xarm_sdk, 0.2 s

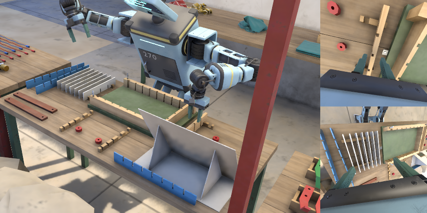R 371 -347 269, 0 44 -90, -10 90 43, 110. L 394 431 69, 0 0 -100, 0 -100 0, 38. Base. Camera 1662 1074 960, -72 -48 -51, -58 81 5
right.set_servo_cartesian([370.5, -346.6, 268.6, 154.3, 2.6, -174.9])
right.set_gripper_position(850)
left.set_servo_cartesian([393.5, 430.6, 69.4, 179.9, 0.2, 0.1])
left.set_gripper_position(297)
base.move(0.0, 0.0, 0.0)

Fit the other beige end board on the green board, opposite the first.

left.set_servo_cartesian([393.5, 430.6, 54.4, 179.9, 0.2, 0.1])
base.move(-0.1, 0.0, 0.0)
